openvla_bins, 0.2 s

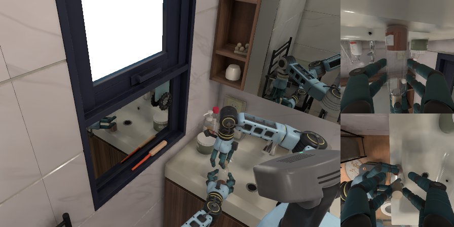R 209 198 1148, -2 83 56, 58 -45 68, 44, tips 18 -30 131, 19 30 131, -19 17 129, -19 -16 129. L 218 266 1180, 35 -39 85, -93 -22 28, 35, tips 19 25 129, 19 -27 131, -19 -26 131, -19 25 130. Camera 956, 3 -83 -56

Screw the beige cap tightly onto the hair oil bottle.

133 127 131 126 197 174 99 128 128 128 128 128 128 128 128 128 128 128 128 128 128 128 128 128 128 47 128 128 128 128 128 128 128 128 128 128 128 128
